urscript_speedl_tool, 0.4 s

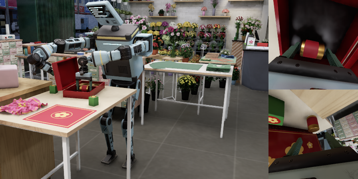R -607 409 2004, 58 67 47, -63 -1 78, 79. L -366 489 1905, 1 100 0, -98 1 21, 90. Base. Camera 525, 0 25 97, 100 -2 0

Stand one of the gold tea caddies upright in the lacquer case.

speedl(in_tool([0.000, 0.000, 0.000, 0.00, 0.00, 0.00]), a=5) # right
rq_move(72) # right
speedl(in_tool([0.001, -0.001, 0.001, 0.01, -0.02, 0.00]), a=5) # left
rq_move(116) # left
set_base([0.000, 0.000, 0.000])
